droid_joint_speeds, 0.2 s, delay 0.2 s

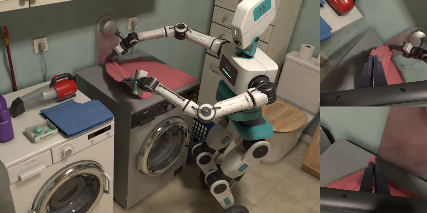R joints 103 46 -123 49 -103 46 -126, 708 -594 929, 55 -43 -72, -62 -79 0, 5. L joints 68 0 -51 56 83 -46 27, 662 -177 993, 35 -86 -38, -29 -48 83, 4. Torso joints 303. Base. Camera 965 1445 1937, -25 -79 -56, -96 25 8

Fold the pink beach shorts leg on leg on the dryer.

[0.18, 0.20, -0.02, 0.25, -0.08, 0.09, 0.01, 0.97, 0.15, 0.03, -0.10, 0.42, -0.16, -0.18, 0.10, 1.00, 0.000, 0.000, 0.000, 0.00]
